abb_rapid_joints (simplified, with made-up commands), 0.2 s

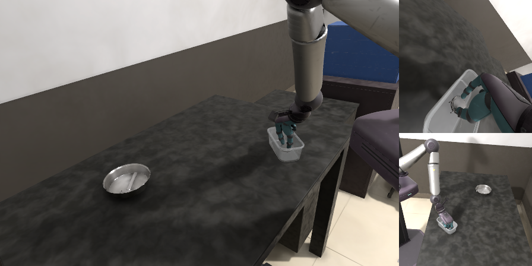R joints -68 61 -35 120 -9 -21 51, 428 212 27, -1 -10 -100, 97 22 -3, 30, tips 15 20 125, 18 54 124, 6 75 130, -10 41 66, -21 39 59. Torso joints 718. Camera -364 513 537, 88 1 -48, -4 -99 -9
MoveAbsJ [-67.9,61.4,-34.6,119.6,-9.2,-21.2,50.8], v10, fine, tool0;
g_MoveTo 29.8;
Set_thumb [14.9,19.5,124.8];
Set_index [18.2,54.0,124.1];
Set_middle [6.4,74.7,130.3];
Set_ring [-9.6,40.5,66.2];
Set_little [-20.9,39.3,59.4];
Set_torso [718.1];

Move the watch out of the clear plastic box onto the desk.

MoveAbsJ [-68.9,61.1,-35.4,120.4,-9.8,-21.0,52.2], v20, fine, tool0;
g_MoveTo 29.3;
Set_thumb [15.0,19.6,124.8];
Set_index [18.8,55.8,124.6];
Set_middle [6.4,75.3,130.3];
Set_little [-21.5,39.4,58.8];
Set_torso [716.3];
